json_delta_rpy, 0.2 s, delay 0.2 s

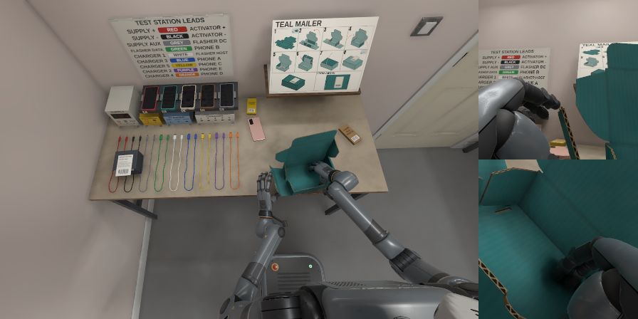R 572 -62 839, 1 0 -100, 91 42 1, 67, tips 17 5 124, 27 88 125, 6 88 124, -16 88 121. L 523 166 901, 82 -44 -35, -54 -44 -71, 96, tips 18 13 121, 29 -106 123, 6 -107 125, -18 -107 121. Base. Camera 191 300 1940, 41 2 -91, -2 -100 -3

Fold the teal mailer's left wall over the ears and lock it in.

{"right": {"grip": 0.68}, "left": {"position": {"x": 2.8, "y": -8.6, "z": 7.9}, "grip": 0.87, "thumb": {"thumb_x": -1.8, "thumb_y": -9.6, "thumb_z": 1.6}, "index": {"index_x": -1.1, "index_y": 7.6, "index_z": 0.2}, "middle": {"middle_x": 0.0, "middle_y": 8.8, "middle_z": 0.0}, "ring": {"ring_x": 1.1, "ring_y": 8.1, "ring_z": 0.1}}}
